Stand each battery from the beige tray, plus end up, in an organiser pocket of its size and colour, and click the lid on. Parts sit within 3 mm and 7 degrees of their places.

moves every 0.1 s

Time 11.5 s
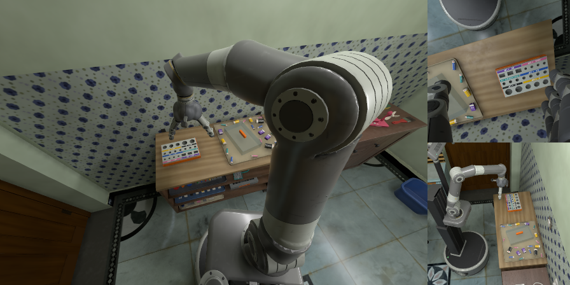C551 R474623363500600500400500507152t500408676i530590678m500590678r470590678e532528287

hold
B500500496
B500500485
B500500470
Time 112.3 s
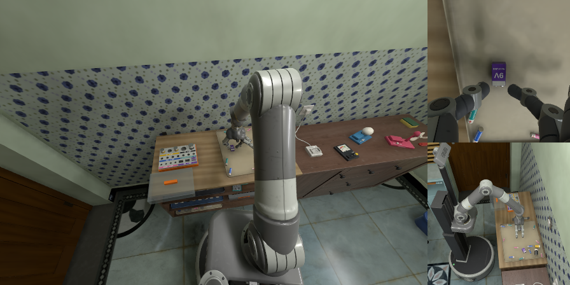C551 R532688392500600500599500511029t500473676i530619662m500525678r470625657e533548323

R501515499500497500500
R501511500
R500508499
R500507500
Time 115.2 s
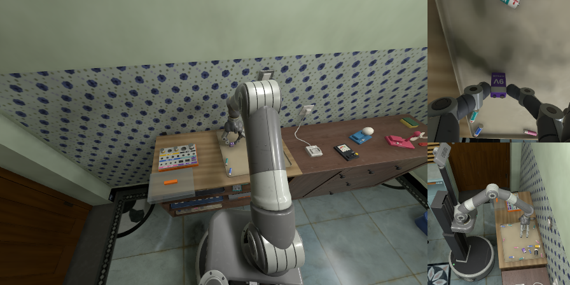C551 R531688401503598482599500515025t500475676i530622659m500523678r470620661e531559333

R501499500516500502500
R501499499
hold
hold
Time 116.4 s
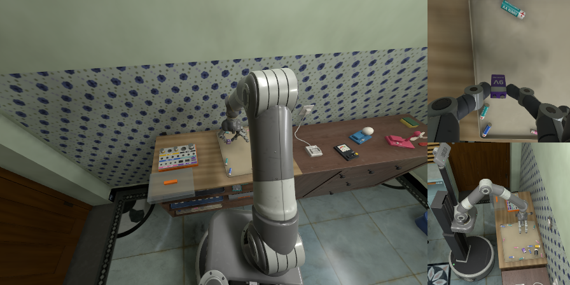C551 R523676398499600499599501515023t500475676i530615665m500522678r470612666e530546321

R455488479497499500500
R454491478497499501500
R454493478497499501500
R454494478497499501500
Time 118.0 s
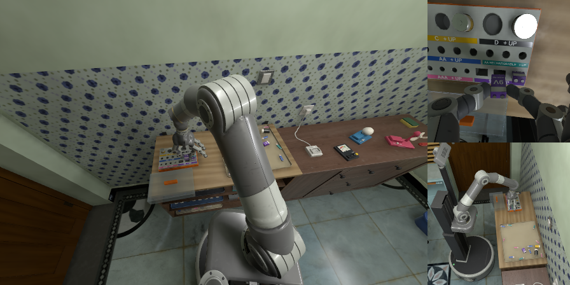C551 R459676368497599488598506519023t500475676i530611667m500522678r470611667e506547312

hold
hold
hold
R501504500
R501508500m500496499
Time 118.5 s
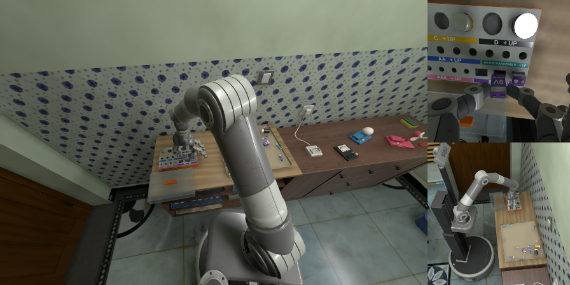C551 R460677368496599488598506519023t500475676i530611667m500522678r470611667e506547312

R501509501i500501499r500501500
R501507500t500502500i500502499m500497499r500502499
R501505500
R501504500i500502499r500501499
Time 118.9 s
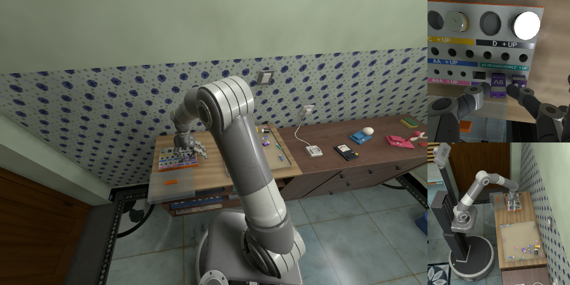C551 R460680368496599488598506519023t500475676i530613666m500522678r470613666e505548314

R502503499r500502499
R503502498499500499500i500501499
R500501501495500496500
R497502504491500493500
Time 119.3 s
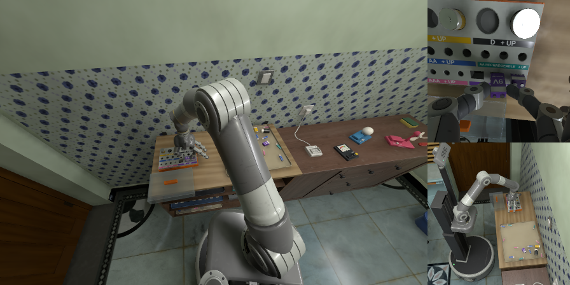C551 R460681368500598483598503519023t500475676i530614665m500522678r470615665e504550315

R495503505491500492500i500501499r500501499
R495502504492500492500
R497502503495500495500
R498502503
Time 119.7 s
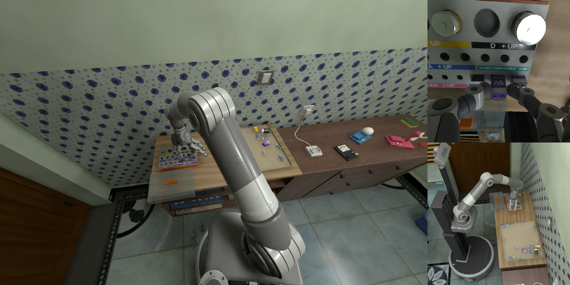C551 R459682369509596473598496518023t500476676i530615665m500522678r470616664e498559321

R500501502499500500500
R500500500
Rr500499500
hold
Rt500501499m500497499
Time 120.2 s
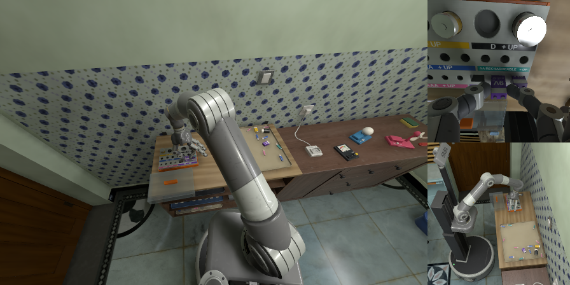C551 R459682370509596472598496518023t500476676i530615665m500522678r470614665e498560321

Rt500501500m500499500r500501500
Rt500499500m500501500
Rt500498500m500502500
Rt500497500m500502500
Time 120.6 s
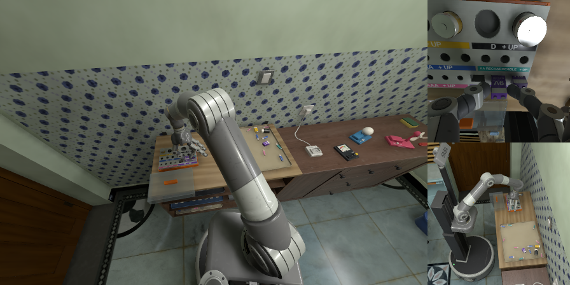C551 R459682370509596472598496518026t500474676i530615665m500524678r470616664e498559321

Rt500498500
R501499500
R501493500501499500500
R501486499503499501500m500501500
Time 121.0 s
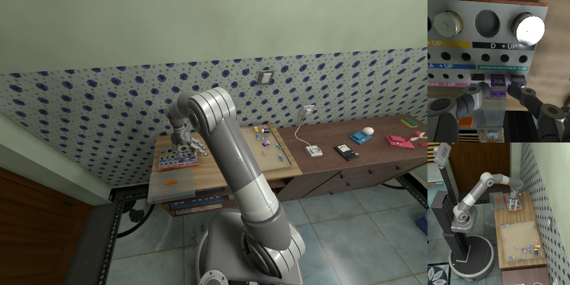C551 R459680369509596474598496519028t500473676i530615665m500524678r470616665e498559320

R501485497508500503500i500505497r500504496
R501489496511500504500i500507495r500507494
R501491495513500504500i500507495r500507494
R501493496513500504500t500505500i500505495m500495500r500506495
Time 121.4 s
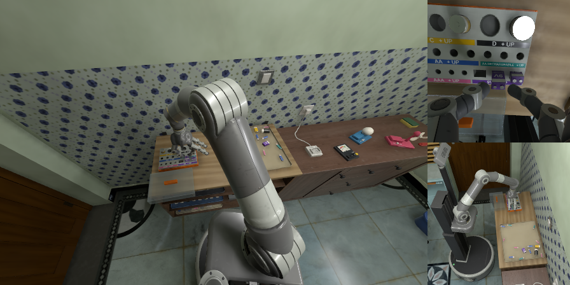C551 R459675368503599490598499519029t500473676i530623659m500525678r470622659e502549312

R501494496511500504500t500506500
R501496497508500503500t500506500i500502498m500495500
Rt500502500m500498500
Rt500504498i500504497m500494498r500499501
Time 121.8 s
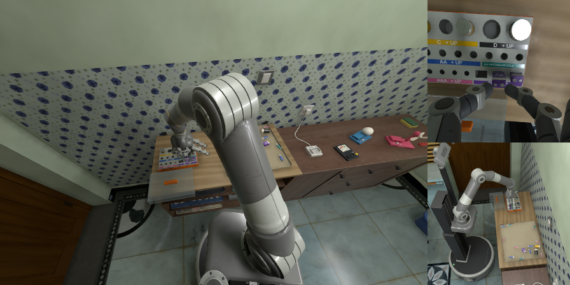C551 R459674368500600500598500519018t500478676i530621660m500520678r470624657e505543305

Rt500503500i500504496m500497500r500501500
Rt500505500i500503497m500495500
hold
Rt500505500m500495500
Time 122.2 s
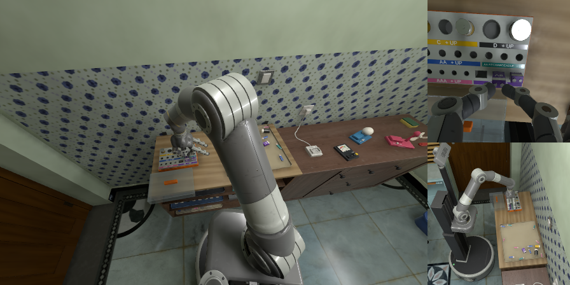C551 R459674368500600500598500519008t500483676i530624657m500515678r470624658e505543305

Rt500505500m500495500
Rt500505500m500495500
Rt500505500m500495500
R500502500t500502500m500499500
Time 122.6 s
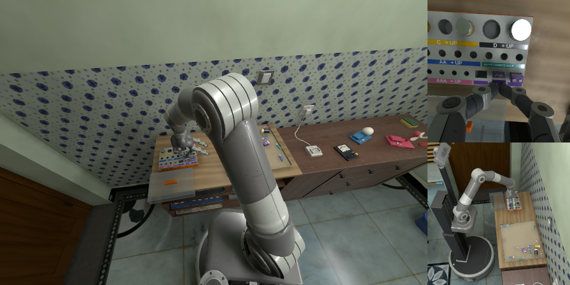C551 R459674368500600500598500519000t500488676i530624657m500509678r470624658e505543305

R500507500t500503499i500499501m500495498r500499500
R500511500t500507497i500493506m500489495r500497503
R500512500t500510495m500485493r500493506
R500515499t500504498i500492506m500495499r500489508
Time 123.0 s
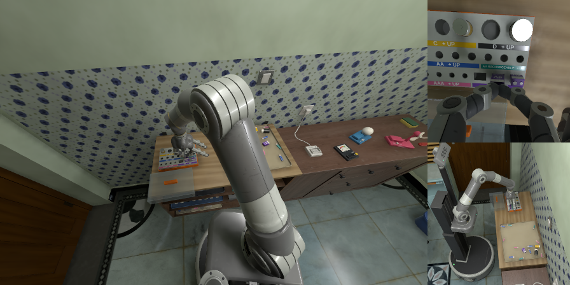C551 R459677368500600500598500518000t500489675i530619662m500507676r470618663e503544307

R500518499i500492506r500493505
R499520498t500507497i500492506m500490497
R499522498t500510497i500492505m500487496r500495503
R499519498i500492505r500492505
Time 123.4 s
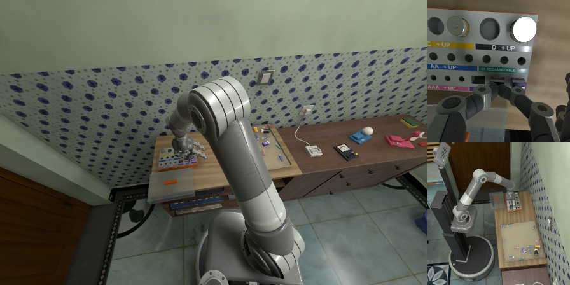C551 R459681368500600500598500519000t500489675i530609669m500507676r470610669e502546309

Ri500492505r500492505
Rt500509496i500492505r500492504
Ri500492504r500494503
Rr500494503
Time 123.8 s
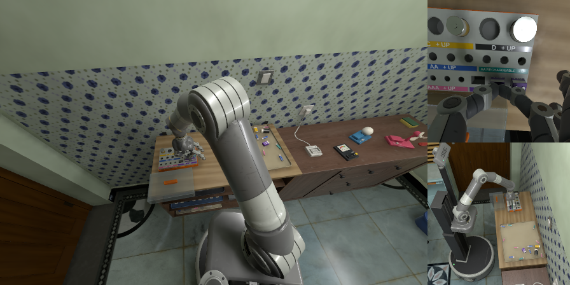C551 R459681369500600500598500519000t500489675i530600674m500507676r470601673e502546309

R499507498t500507497i500500499m500490497r500499500
R499497498t500497499i500513493m500501500r500511494
R506484500500501500500t500487500i500517490m500514501r500519488
R518472505500505500500t500484501i500520487m500518502
